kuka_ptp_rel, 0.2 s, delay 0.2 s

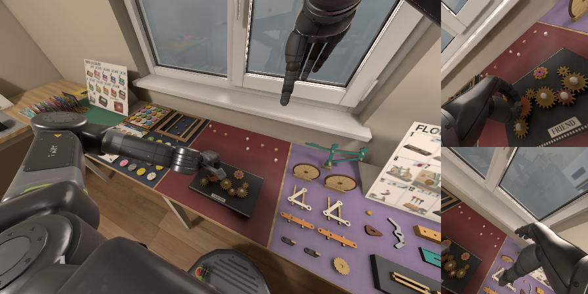R joints 116 9 -65 93 75 -113 77, 436 28 432, 0 0 -100, 100 0 0, 96, tips 15 -12 123, 21 106 124, 4 106 125, -13 107 122, -28 104 102. L joints 87 63 -108 135 32 -67 84, 392 211 57, -1 0 -100, -100 6 1, 7, tips 15 -35 124, 24 -57 125, 6 -56 125, -10 -41 59, -21 -40 54. Torso joints 250. Camera 106 35 576, 61 29 -74, 40 -92 -3

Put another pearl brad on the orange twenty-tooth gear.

L: PTP_REL {A1 -0.62, A2 -0.27, A3 -0.15, A4 -0.39, A5 -0.75, A6 0.23, A7 0.32}
L: GRIP(0.0)
